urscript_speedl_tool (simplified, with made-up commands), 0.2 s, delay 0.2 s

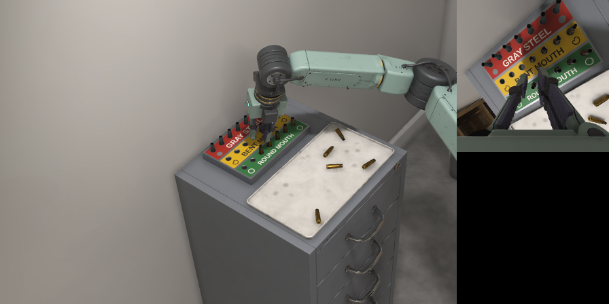R -42 1141 1286, -19 96 23, 96 14 22, 19. Base. Camera 1998, -7 68 73, 99 10 0

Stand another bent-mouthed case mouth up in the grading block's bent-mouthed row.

speedl(in_tool([0.018, 0.257, -0.012, -0.28, -0.21, 1.22]), a=5)
rq_move(214)
set_base([0.000, 0.000, 0.00])
